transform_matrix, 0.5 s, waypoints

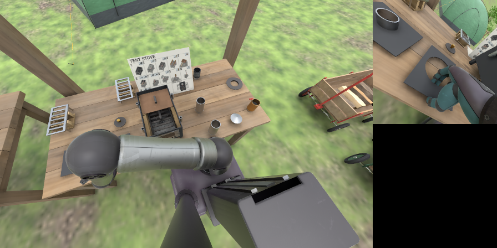R 242 478 19, -2 0 -100, 100 0 -2, 37, tips 15 18 124, 24 70 125, 6 70 125, -10 40 60, -21 40 54. Base. Camera -1 137 801, 41 -14 -90, -32 -95 0
matrix: -0.004 1.000 -0.023 0.242 1.000 0.004 0.002 0.478 0.002 -0.023 -1.000 0.019; gripper: 0.037; thumb: 0.015 0.018 0.124; index: 0.024 0.070 0.125; middle: 0.006 0.070 0.125; ring: -0.010 0.040 0.060; little: -0.021 0.040 0.054
base: 0.000 0.000 0.000

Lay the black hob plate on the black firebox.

matrix: -0.004 0.973 -0.229 0.249 1.000 0.003 -0.001 0.478 0.000 -0.229 -0.973 0.056; gripper: 0.022; thumb: 0.018 0.047 0.116; index: 0.022 0.058 0.122; middle: 0.005 0.055 0.120; ring: -0.010 0.042 0.056; little: -0.021 0.041 0.051
